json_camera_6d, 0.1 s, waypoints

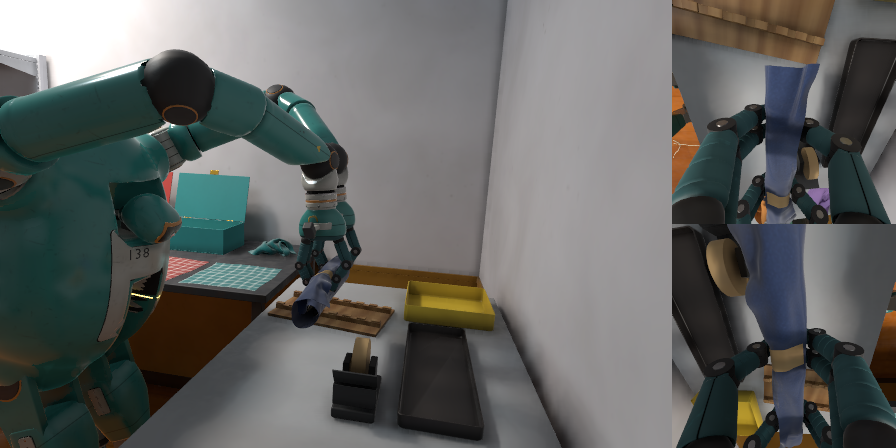R -21 115 836, 4 99 14, -97 1 24, 13, tips 0 -15 145, 12 15 146, -12 15 146. L 3 97 941, 6 99 14, 97 -3 -23, 9, tips 0 13 145, 12 -13 146, -12 -13 146. Base. Camera 420, 5 -99 -17
{"right": {"position": [-0.021, 0.115, 0.836], "rotation": [-0.241, 0.148, -0.959, -0.970, 0.007, 0.245], "gripper": 0.013, "thumb": [0.000, -0.015, 0.145], "index": [0.012, 0.015, 0.146], "middle": [-0.012, 0.015, 0.146]}, "left": {"position": [0.003, 0.097, 0.941], "rotation": [0.226, -0.148, 0.963, 0.972, -0.030, -0.232], "gripper": 0.009, "thumb": [0.000, 0.013, 0.145], "index": [0.012, -0.013, 0.146], "middle": [-0.012, -0.013, 0.146]}, "base": [0.000, 0.000, 0.000]}

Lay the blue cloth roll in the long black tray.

{"right": {"position": [-0.019, 0.113, 0.835], "rotation": [-0.240, 0.145, -0.960, -0.970, 0.013, 0.244], "gripper": 0.000, "thumb": [0.000, -0.007, 0.141], "index": [0.012, 0.009, 0.144], "middle": [-0.012, 0.009, 0.144]}, "left": {"position": [0.005, 0.095, 0.940], "rotation": [0.225, -0.149, 0.963, 0.972, -0.032, -0.232], "gripper": 0.000, "thumb": [0.000, 0.004, 0.142], "index": [0.012, -0.005, 0.143], "middle": [-0.012, -0.005, 0.143]}, "base": [0.001, 0.000, 0.000]}
